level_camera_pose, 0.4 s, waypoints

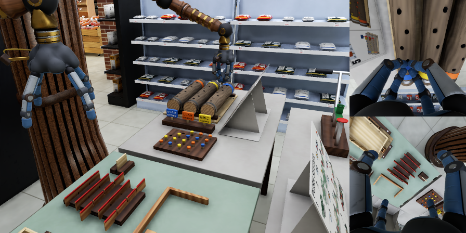R -325 281 707, 0 100 0, 48 0 87, 195, tips 0 -110 179, 109 0 179, 0 109 179, -109 0 179. L 277 470 1572, -1 100 -1, -95 -1 -31, 10, tips 0 14 179, 14 0 179, 0 -15 179, -16 0 179. Base. Camera 621, -1 41 91, 100 2 0
R419570427500600500548500587195t500500500i500500500m500500500r500500500 L569617643499600499405499469010t500500500i500500500m500500500r500500500 B500500500

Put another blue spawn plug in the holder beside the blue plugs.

L570621644500600500405500469000t500491496i490500494m499512493r512501493
